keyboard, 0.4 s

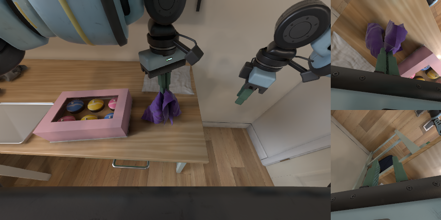R 263 277 272, -1 100 1, -50 1 -87, 30. L -3 236 271, 1 100 -1, -83 1 -55, 2. Base. Head 0 52. Camera 402, 0 79 62, 100 0 0

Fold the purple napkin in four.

L> d5 f20 s4 q4 z3
